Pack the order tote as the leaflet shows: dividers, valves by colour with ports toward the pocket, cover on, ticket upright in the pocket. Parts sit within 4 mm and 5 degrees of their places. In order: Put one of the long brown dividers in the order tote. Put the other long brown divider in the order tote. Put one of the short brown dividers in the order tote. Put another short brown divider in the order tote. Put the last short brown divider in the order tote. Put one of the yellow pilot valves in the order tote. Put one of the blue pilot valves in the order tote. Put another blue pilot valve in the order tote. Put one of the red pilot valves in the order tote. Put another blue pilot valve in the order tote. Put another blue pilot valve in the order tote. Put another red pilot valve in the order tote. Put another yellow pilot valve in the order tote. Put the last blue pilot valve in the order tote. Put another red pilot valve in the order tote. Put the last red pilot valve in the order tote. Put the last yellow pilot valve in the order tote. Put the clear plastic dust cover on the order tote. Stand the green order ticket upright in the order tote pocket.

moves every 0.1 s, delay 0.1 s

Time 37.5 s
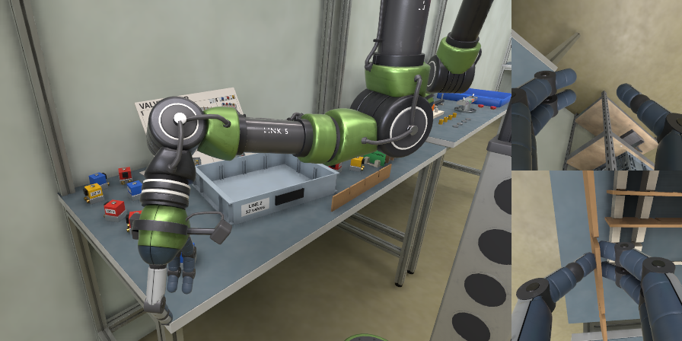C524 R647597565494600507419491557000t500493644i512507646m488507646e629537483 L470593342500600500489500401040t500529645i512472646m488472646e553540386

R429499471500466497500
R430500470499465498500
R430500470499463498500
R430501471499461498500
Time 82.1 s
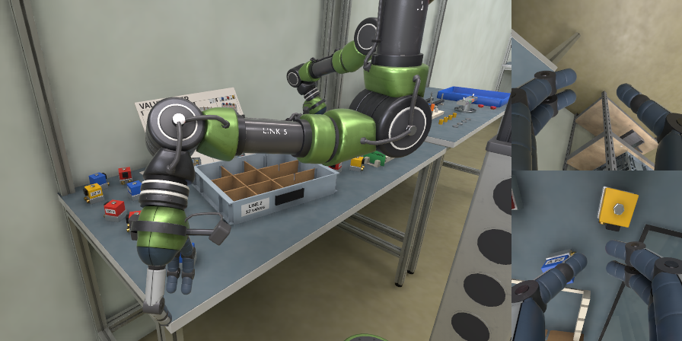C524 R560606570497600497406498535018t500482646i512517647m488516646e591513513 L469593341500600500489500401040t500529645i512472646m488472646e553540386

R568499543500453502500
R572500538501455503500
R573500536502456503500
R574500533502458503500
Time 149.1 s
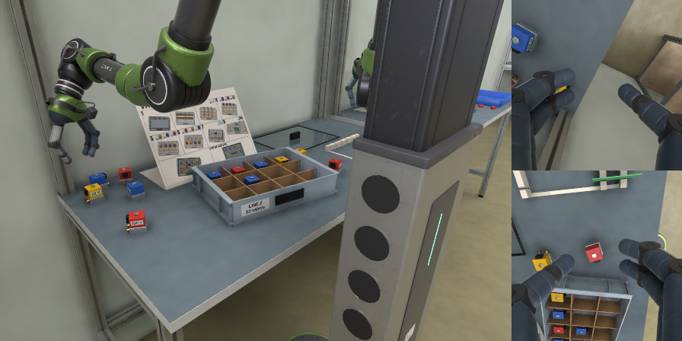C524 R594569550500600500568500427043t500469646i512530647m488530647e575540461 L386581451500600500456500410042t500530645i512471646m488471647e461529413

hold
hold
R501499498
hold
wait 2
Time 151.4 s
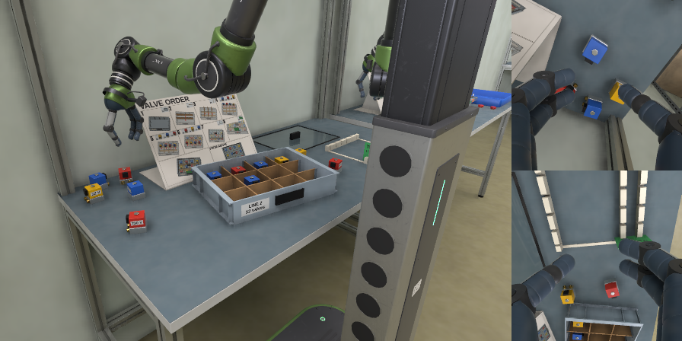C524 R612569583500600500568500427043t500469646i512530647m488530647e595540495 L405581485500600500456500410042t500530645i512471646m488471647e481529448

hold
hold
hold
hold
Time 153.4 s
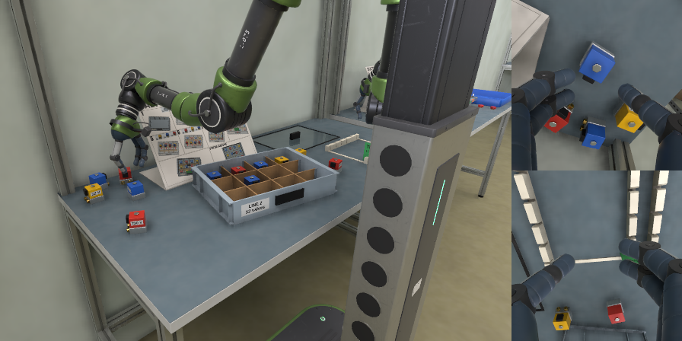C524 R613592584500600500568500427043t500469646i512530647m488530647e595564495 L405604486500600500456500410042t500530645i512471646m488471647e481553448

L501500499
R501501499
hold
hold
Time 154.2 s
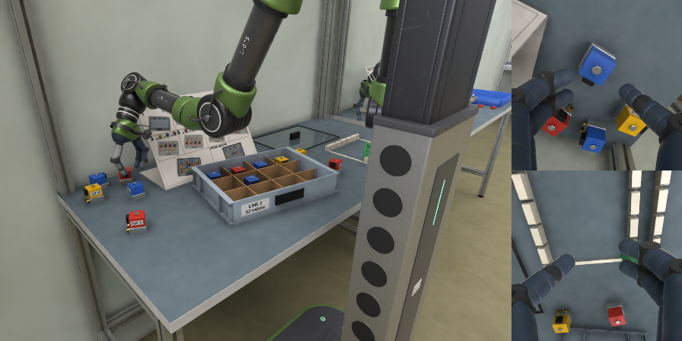C524 R613593584500600500568500427043t500469646i512530647m488530647e595564495 L405606486500600500456500410050t500534645i512468646m488467647e481553448

L500522499
L500523499
L501523499
L501519499
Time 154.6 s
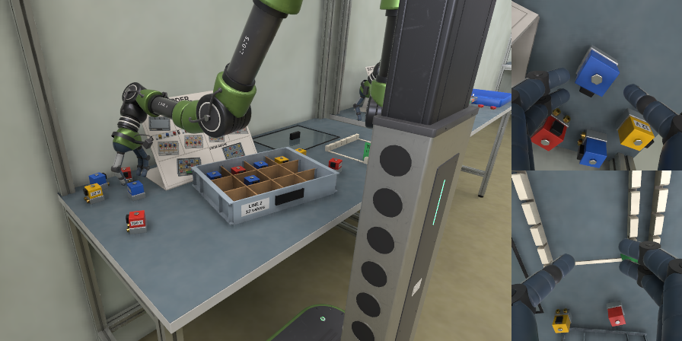C524 R613593584500600500568500427043t500469646i512530647m488530647e595564495 L405614486500600500456500410054t500536645i512465646m488465647e480553448

L501514499
hold
hold
hold
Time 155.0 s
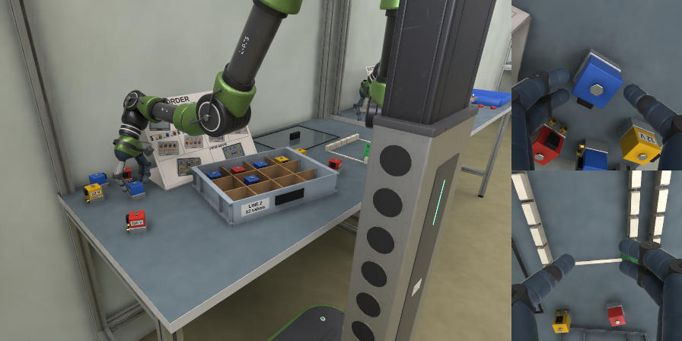C524 R613593584500600500568500427043t500469646i512530647m488530647e595564495 L405618486500600500456500410054t500536645i512465646m488465647e480553448

L501500499
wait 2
Lt500495500i500505500m500505500
hold
Lm500505500
Lt500496500i500505500m500505500
Lt500496500i500505500m500505500
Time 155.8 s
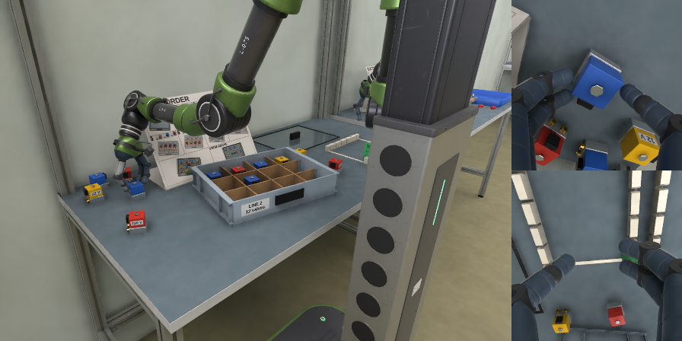C524 R613593584500600500568500427043t500469646i512530647m488530647e595564495 L406618486500600500456500410045t500531645i512470646m488469647e480553448

Lt500496500i500505500m500501500
Lt500496500i500505500
Lt500501500i500505500m500499499
Li500505500
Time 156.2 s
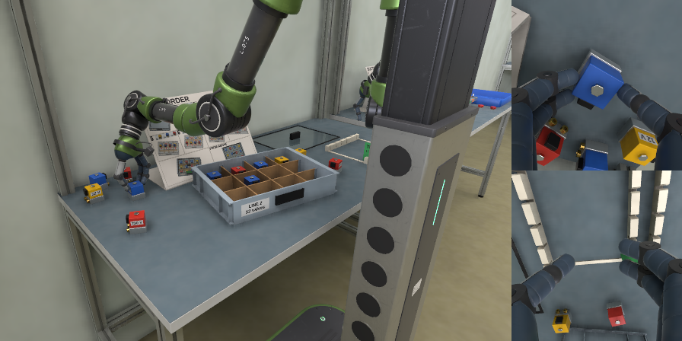C524 R613593584500600500568500427043t500469646i512530647m488530647e595564495 L405618486500600500456500410039t500528645i512475647m488470647e480553448

Lt500497499i500502499m500504499
Lt500490498i500506498m500508499
Lt500484496i500509497m500512498
L500493499i500510497
L501480499500499500500i500511497m500510498
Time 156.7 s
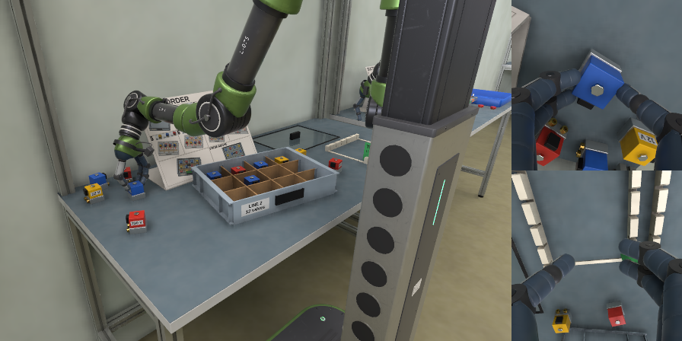C524 R613593584500600500568500427043t500469646i512530647m488530647e595564495 L405618486500600500456500410035t500527645i512476646m488473646e480553448

L510468495501495501500i500512497m500510498
L525460487502488502500t500486496
L533463482506482507500i500513496m500511497
L529473485512478514500t500485495i500514496
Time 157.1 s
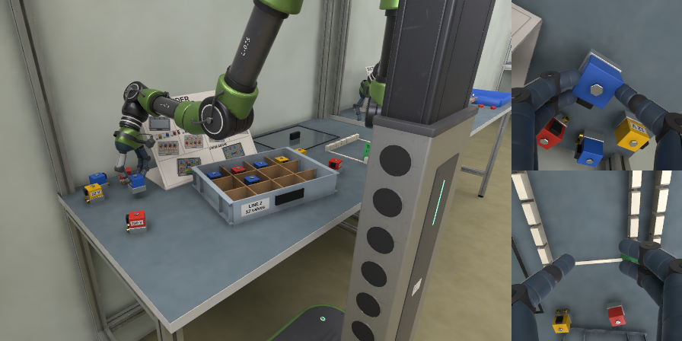C524 R613593584500600500568500427043t500469646i512530647m488530647e595564495 L410608483498600501464501407034t500526645i512476646m488473646e486556443

L525483491520473519500t500484495
L526489497527468520500m500511497
L530491502532463516500
L534491509535460510500
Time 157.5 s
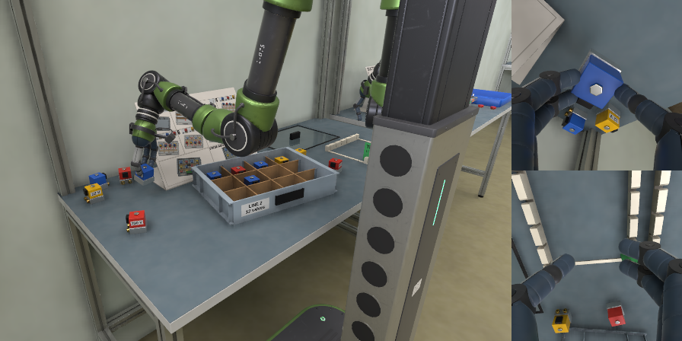C524 R613593584500600500568500427043t500469646i512530647m488530647e595564495 L419602481473594521494520402034t500526645i512476646m488474646e502562431

L538491515537458502500
L541492519536457494500
L547493520534457486500
L552493519531457480500
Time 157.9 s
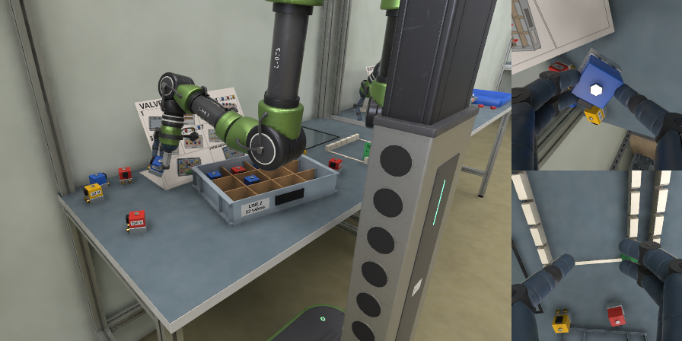C524 R613593584500600500568500427043t500469646i512530647m488530647e595564495 L431599487455580540538558428034t500526645i512476646m488474646e514564421

L559494517527458474500
L565495514522460469500
L570496510516464466500
L573496505510469465500
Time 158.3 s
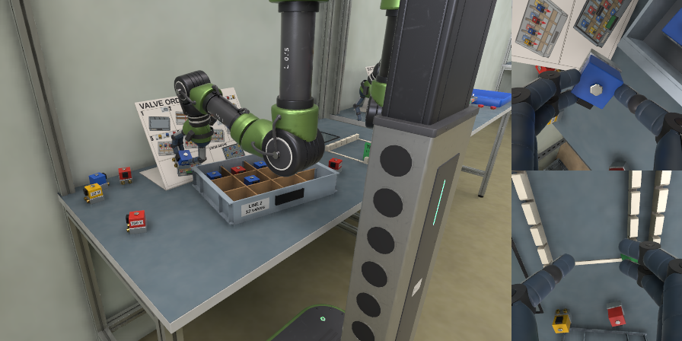C524 R613593584500600500568500427043t500469646i512530647m488530647e595564495 L452597493458581542581554476034t500526645i512476646m488474646e521563414

L574496500503474466500
L574496496498478468500
L573496491493481471500
L572496487488484474500
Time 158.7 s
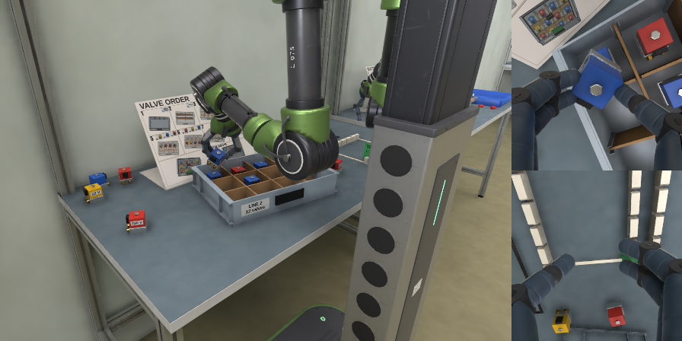C524 R613593584500600500568500427043t500469646i512530647m488530647e595564495 L477596492479592534598520507034t500526645i512476646m488474646e525562407

L572496486484484477500
L572496488481483481500
L570496500482477485500
L566495518486471489500
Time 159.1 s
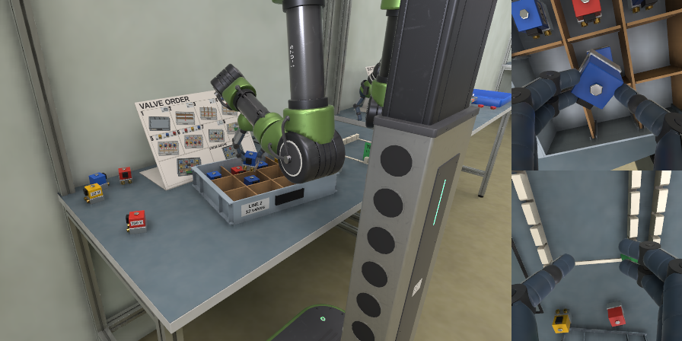C524 R613593584500600500568500427043t500469646i512530647m488530647e595564495 L503595488498599513597498526034t500526645i512476646m488474646e524561401

L560495537491466493500
L554494551495464495500
L548495556498465497500
L543497557500469498500
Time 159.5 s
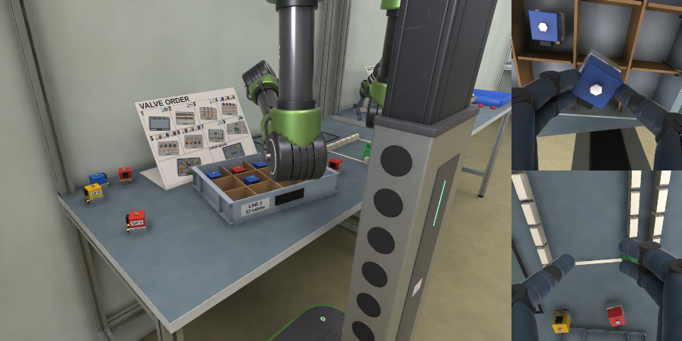C524 R613593584500600500568500427043t500469646i512530647m488530647e595564495 L523593499503600501579497561034t500526645i512476646m488474646e516563407

L535503549501475499500
L525510536502481499500
L515512521502488499500
L507509510
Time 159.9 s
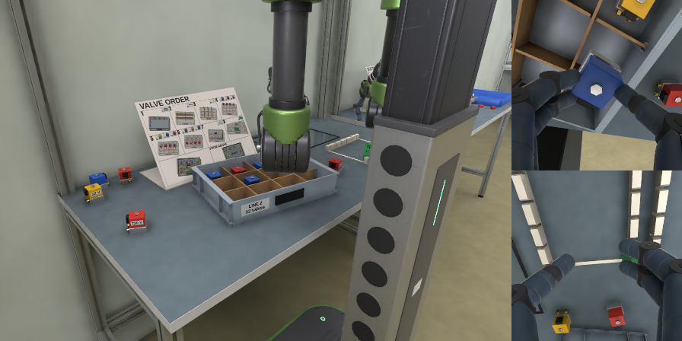C524 R613593584500600500568500427043t500469646i512530647m488530647e595564495 L535595515505600501558496581034t500526645i512476646m488474646e514564417

L502503504501498500500
hold
hold
hold
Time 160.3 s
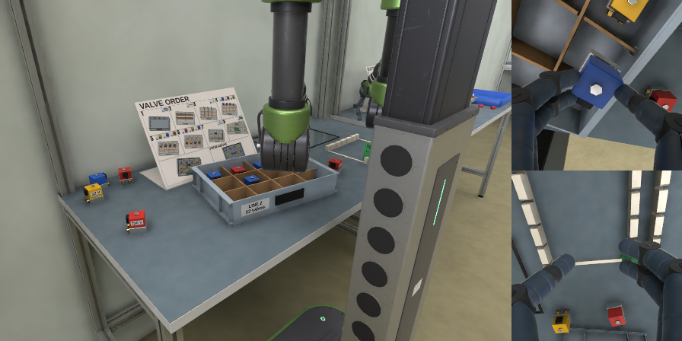C524 R613593584500600500568500427043t500469646i512530647m488530647e595564495 L536597516505600502555496583034t500526645i512476646m488474646e514564417

L500504498
L500510497501500501500
L500517497
L500522498
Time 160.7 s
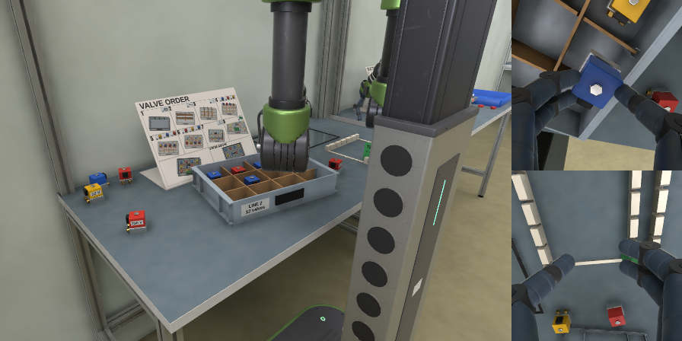C524 R613593584500600500568500427043t500469646i512530647m488530647e595564495 L536600516504600503555495583034t500526645i512476646m488474646e514564416

L500525499
L500526499t500485496m500512497
L500526499
L500525498
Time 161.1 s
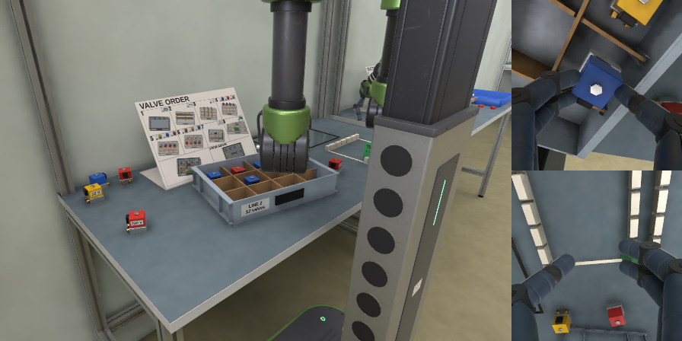C524 R613593584500600500568500427043t500469646i512530647m488530647e595564495 L536609516504600503555496583034t500526645i512476646m488474646e514564415

L500521498
L500516498
L500510499
L500507499
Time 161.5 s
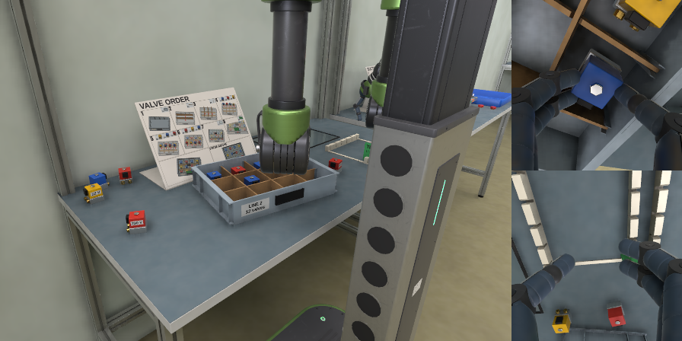C524 R613593584500600500568500427043t500469646i512530647m488530647e595564495 L536615516504600503555496583034t500526645i512476646m488474646e514563414

hold
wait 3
Lt500493498i500508498m500506499
L500498499t500499500i500501500m500501500
Lt500501500i500498500m500498500
